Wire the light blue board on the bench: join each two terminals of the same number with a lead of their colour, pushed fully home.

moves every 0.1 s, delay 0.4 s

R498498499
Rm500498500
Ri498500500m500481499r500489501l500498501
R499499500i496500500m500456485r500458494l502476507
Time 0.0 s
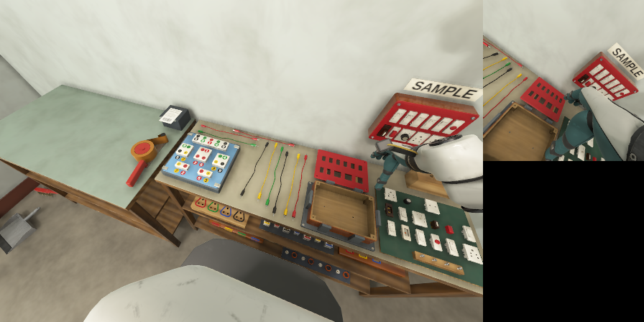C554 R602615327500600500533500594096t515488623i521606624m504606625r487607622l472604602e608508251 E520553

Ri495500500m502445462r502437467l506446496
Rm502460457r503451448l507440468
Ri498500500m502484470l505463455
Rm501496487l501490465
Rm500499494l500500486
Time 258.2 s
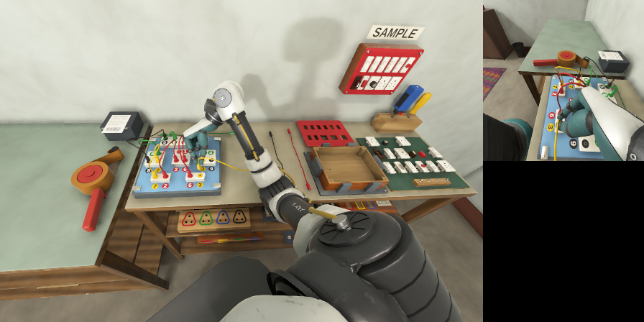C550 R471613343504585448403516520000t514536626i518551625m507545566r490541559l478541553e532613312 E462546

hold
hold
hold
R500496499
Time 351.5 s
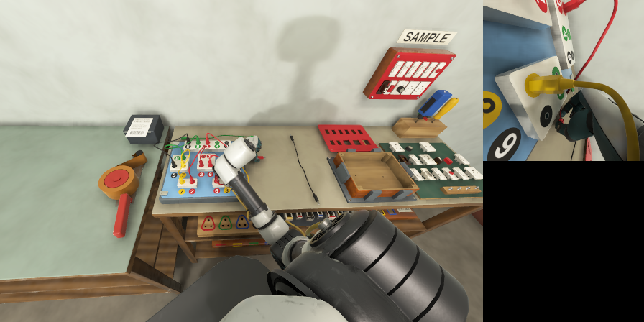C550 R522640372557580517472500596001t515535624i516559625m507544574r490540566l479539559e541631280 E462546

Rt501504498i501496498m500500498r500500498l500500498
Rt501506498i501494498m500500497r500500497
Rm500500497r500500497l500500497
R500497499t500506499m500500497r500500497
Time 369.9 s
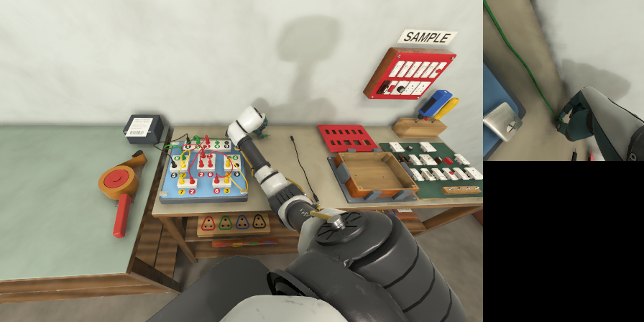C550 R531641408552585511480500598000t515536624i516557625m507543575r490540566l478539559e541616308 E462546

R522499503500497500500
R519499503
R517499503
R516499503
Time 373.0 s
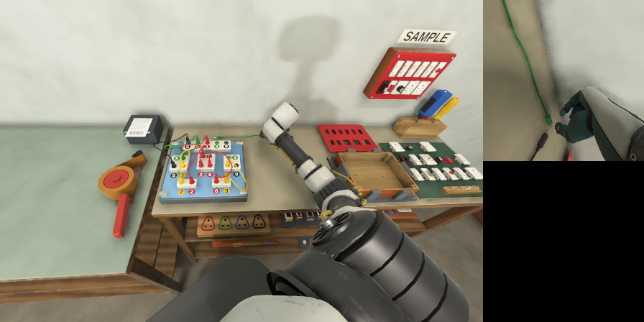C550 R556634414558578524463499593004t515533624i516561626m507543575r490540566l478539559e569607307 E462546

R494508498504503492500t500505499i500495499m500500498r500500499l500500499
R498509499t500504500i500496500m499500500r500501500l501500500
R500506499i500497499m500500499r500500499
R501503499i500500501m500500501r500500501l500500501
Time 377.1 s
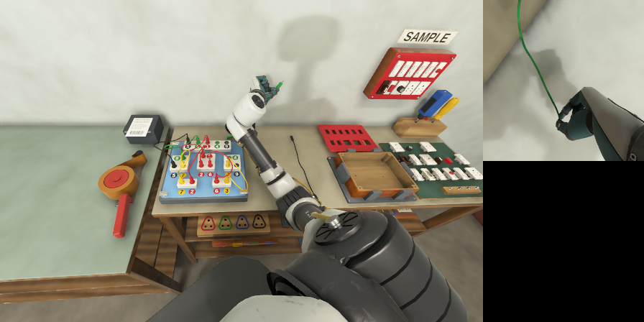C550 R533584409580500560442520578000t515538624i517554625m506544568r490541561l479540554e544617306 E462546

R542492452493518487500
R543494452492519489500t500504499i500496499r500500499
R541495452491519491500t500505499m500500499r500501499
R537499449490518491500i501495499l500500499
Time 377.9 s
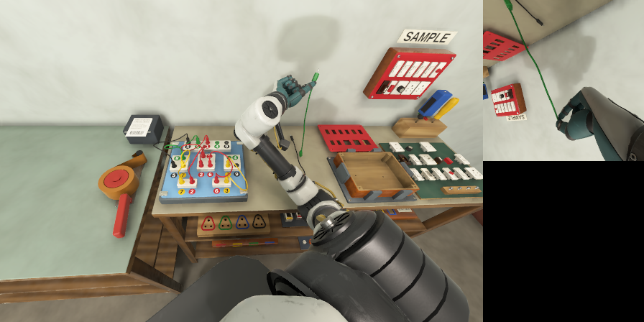C550 R555565376585464538486555583000t515538624i516554625m506544568r490541560l479540554e562615303 E462546

R467537511485477501500i501495498
R465535513486476501500t501506498
R466534513486476502500i500494498
R466532514486475502500
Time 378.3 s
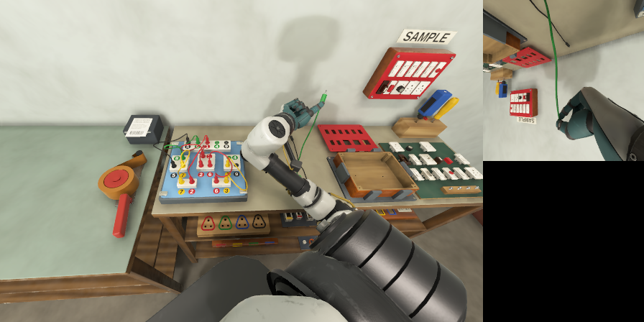C550 R557576366581464547491571569000t515538624i516554625m506545566r490542559l478540554e570617293 E462546

R466532515485475503500
R465531516484477505500
R466529516482479508500
R467526516481481510500
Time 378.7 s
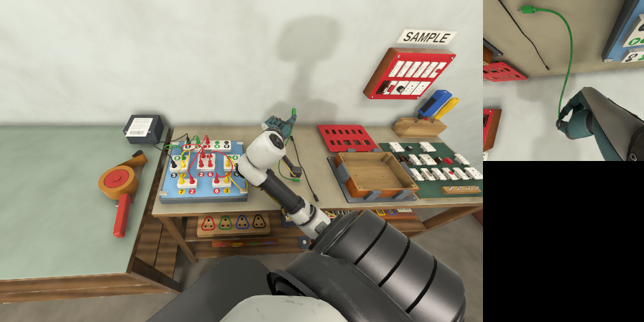C550 R543592372560478577470583546000t515538624i516554625m506545566r490542559l478540553e568622284 E462546

R470522516480484512500
R473519515478487514500
R477516513477490515500
R480514512476493515500
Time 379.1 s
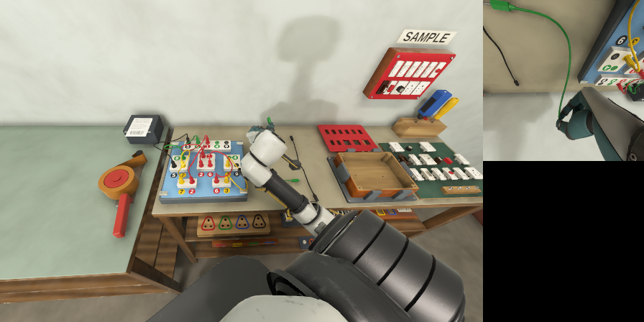C550 R528607380532501595454588514000t515538624i516553625m506545566r490542559l478540553e572619287 E462546

R482512511476496515500
R483510510476498516500
R484509511476499516500
R487508512476500515500
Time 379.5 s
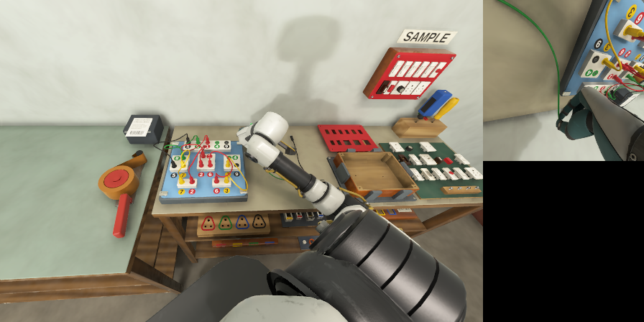C550 R516617385510534594439576479000t515538624i516553625m506545566r490542559l478540553e577609298 E462546

R488509512476501515500t501505499i501496499
R487510512476501515500
R484513511477501514500t500504499i500497499m500499501r500500501
R480516509479502512500i500496499l501500501
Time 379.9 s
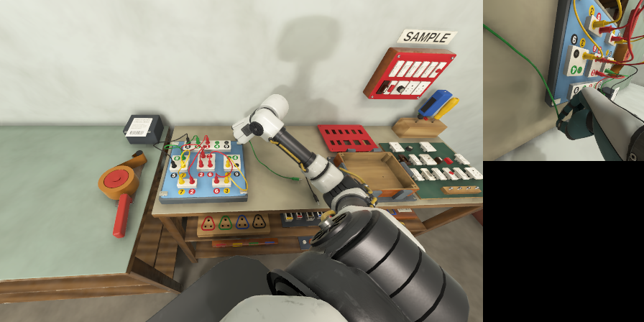C550 R508624390496564576426549454000t515538624i516553625m506545566r490542559l478540553e574603308 E462546

R481518506484501509500m500500502
R487516504
R494511502
R498504500
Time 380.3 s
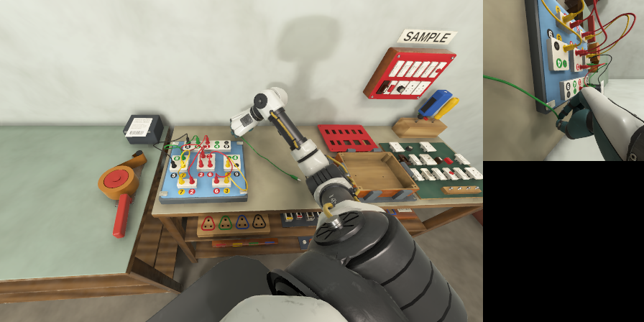C550 R502630394481584551418515444000t515538624i517554625m506544566r490542559l478540553e562602316 E462546

hold
hold
hold
Ri501497499m500499501r500499501l500500501
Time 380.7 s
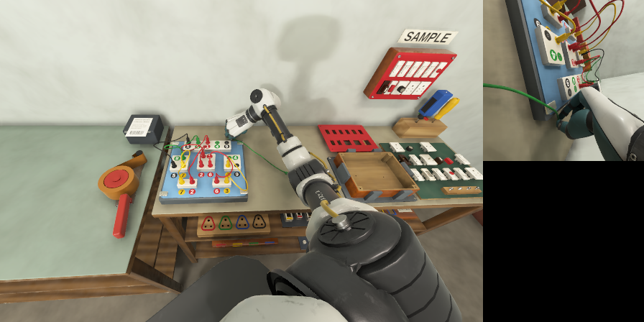C550 R496637396474589538417500444000t515538624i516553626m506544568r490542560l479540554e552603319 E462546

Rt501500500i500501500m500499503r500500502l500500502
Rt500496500i499506500m500499505r500501503l500500503
Rt500494500i499507500m500500505r500501503l500500503
Ri499507500m500500502r500500502
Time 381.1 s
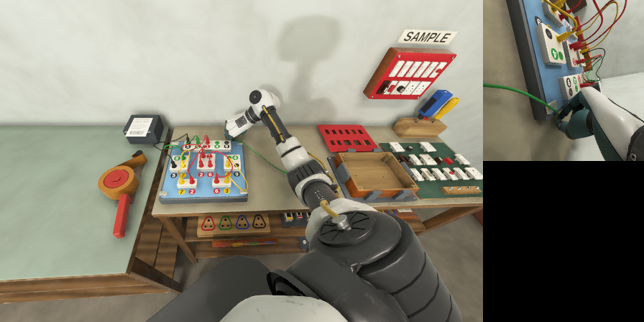C550 R496637396474589539417500444000t515538624i516553626m506544568r490542560l479540554e551603319 E462546

Ri499506500m500500502
Ri499506500r500499501l500499501
hold
R499495499r500499501
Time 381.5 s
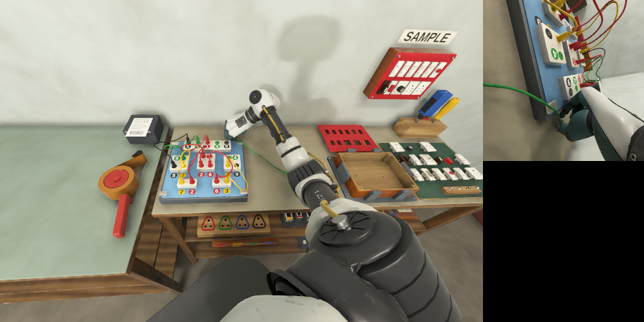C550 R496637396474589539417500444002t515534624i516558625m507543573r490542563l478540558e551603319 E462546

R497489501i499504501r500499501l501500501
R495482504
R494475507i500499500
R495477507i500497500r500500501
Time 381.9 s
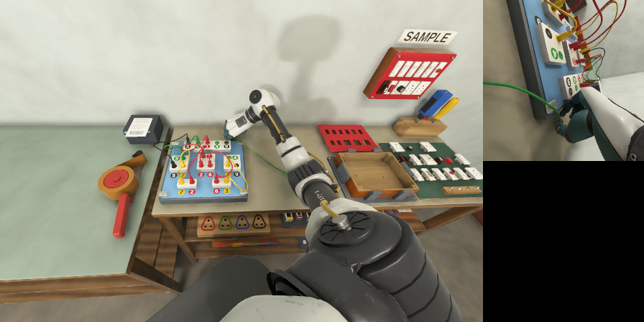C550 R496637396474589539417500444005t515532624i516561625m507543575r490541565l478539559e551603319 E462546

R497486503
hold
Ri500499500
hold
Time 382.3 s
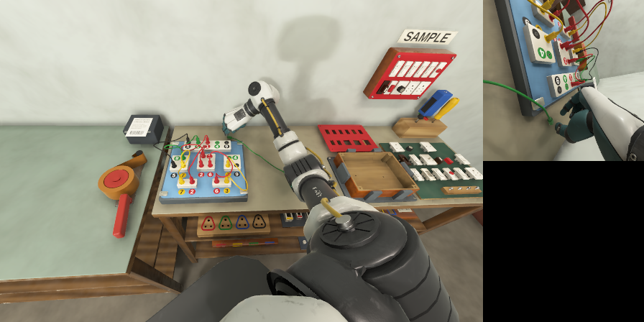C550 R494630399474589539417500444006t515532624i515564625m507543575r490540566l479539560e548601322 E462546

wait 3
R502505498498500505500
R505512498496500511500
R507515499496500513500
R506513498496500512500
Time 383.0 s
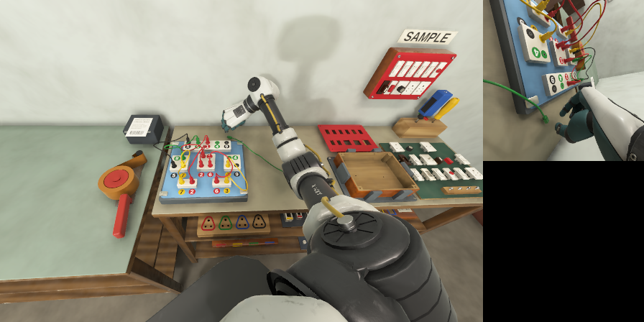C550 R494628400474589539417500444005t515532624i515561626m507543575r490540566l479539560e547599323 E462546

R503511496498500508500
R502509494
R501505494
R501502496
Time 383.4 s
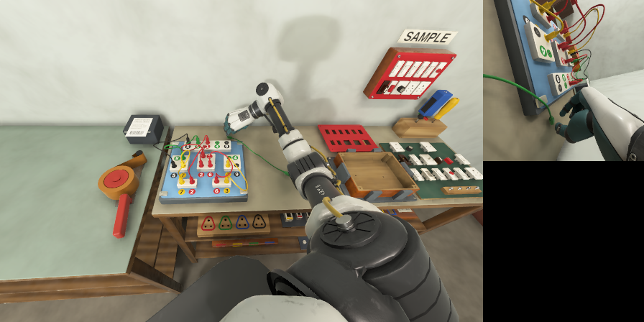C550 R495634399462586534418486444005t515532624i515561626m507543575r490540566l479539560e551599323 E462546

hold
R500499498
R499498498
Rt501505500i501495500
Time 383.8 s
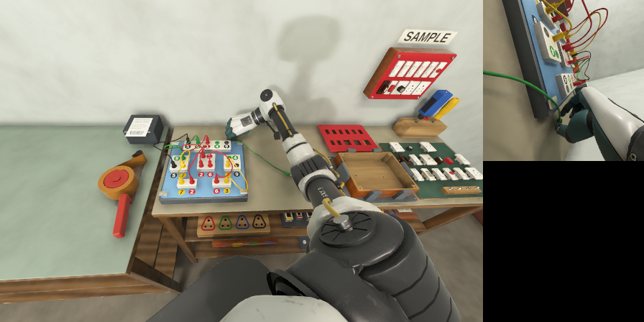C550 R496638398458584533419481444005t515532624i515561626m507543575r490540566l479539560e553600321 E462546

hold
Rt500505500i501494500
Rt500504500i501494500
Rt500504500i500495500
Rt500503499i500496498m500500499r500500499l500500499
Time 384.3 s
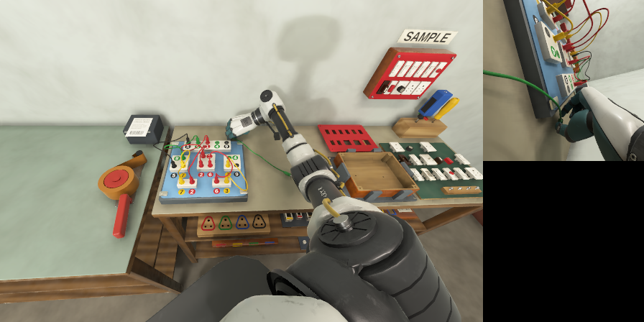C550 R496638398458584533419481444002t515534624i516559626m507543575r490540566l479539560e553600321 E462546

Rt501507498i501493497m500500497r500500497l500500498
Ri501493498l500500497
Rm500500497r500500497
Ri501495498m500500497l500500498
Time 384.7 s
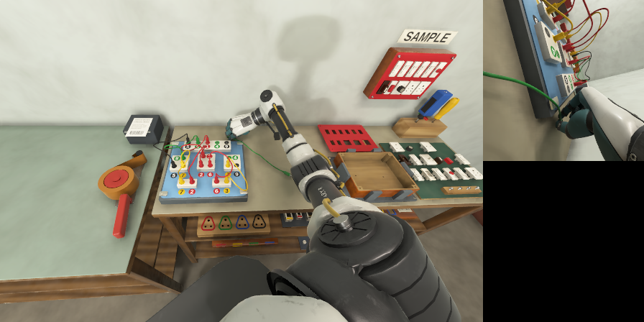C550 R496638398458584533419481444000t515537625i516555627m507543575r490540566l479539560e553600321 E462546

R500496498
R500493498t500509498m500500498r500501498l500501499
R500488499
R500484499t501511497i501494498
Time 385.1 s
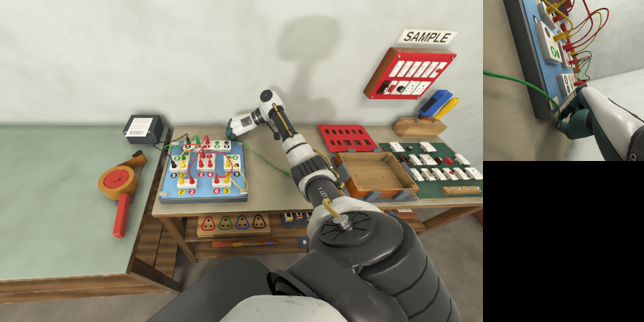C550 R496638398458584533419481444000t515536625i516552626m507543571r490540563l479539557e553600321 E462546

R500485498500500500500
R500491498
hold
hold
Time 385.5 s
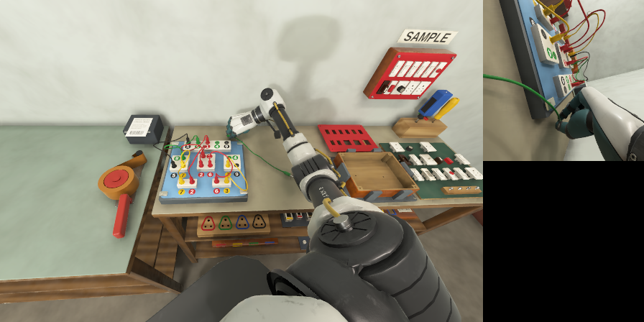C550 R496635398458585533419481444000t515535625i517551625m507543569r490541561l478540555e554600321 E462546

Rt501512497i501493498m500501499l501500499
R500493499r500500499
R500485498m500500499
R500483498m500500499l500500499
R500490498
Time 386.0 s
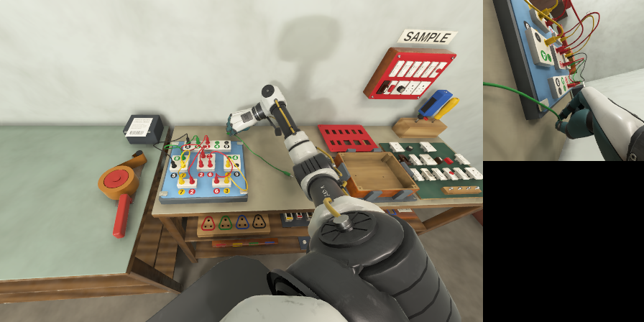C550 R496632398458585533419481444000t515535625i517551625m507543569r490541561l478540555e555599322 E462546

hold
hold
R506494495497502503500t501512497i501491497
R512489491493505507500i501490497m500500499r499501499
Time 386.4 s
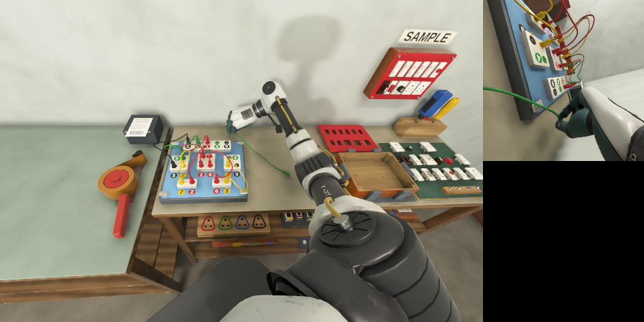C550 R496629398458585533419481444000t515537625i517553626m507544567r490541560l479540554e556598322 E462546

R516487489489508510500
R515487489485511513500l500500499
R514488490481512512500
R513487490479512510500
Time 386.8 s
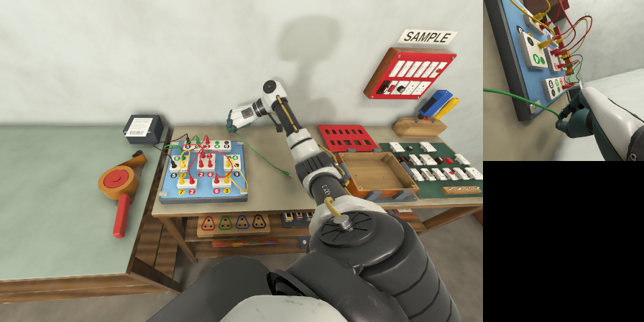C550 R497627397457584532419479446000t515537625i517553626m507544567r490541560l479540554e557597322 E462546

R512486490477511506500
R510484489477510502500
R503482489477508498500
R495481489476506495500
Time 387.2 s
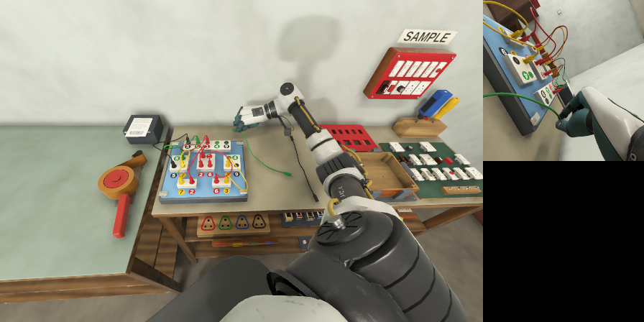C550 R502623393448582521417457464000t514537626i516553626m507544566r490542559l478540553e570593319 E462546

R486481491477505491500
R481483493478505489500
R477483495479506487500
R475485497480507485500
